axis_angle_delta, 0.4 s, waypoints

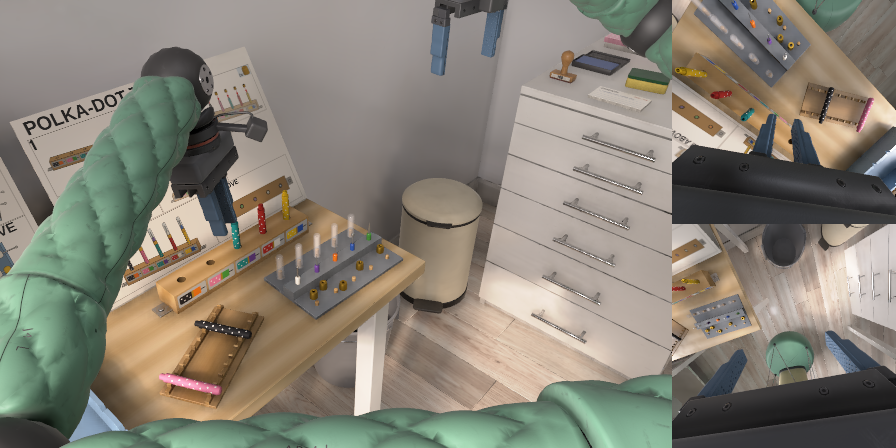R 636 -80 308, 0 0 -100, 0 -100 0, 110. L 726 316 132, -16 -10 -98, -57 82 1, 23. Camera 108 635 620, 61 -53 -59, -65 -76 1

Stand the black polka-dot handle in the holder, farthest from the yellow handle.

right position: 0.0 0.0 0.0; rotation: 0.78 -0.63 -0.01 0.1
left position: -2.7 3.8 -1.2; rotation: -0.59 0.81 -0.03 26.3
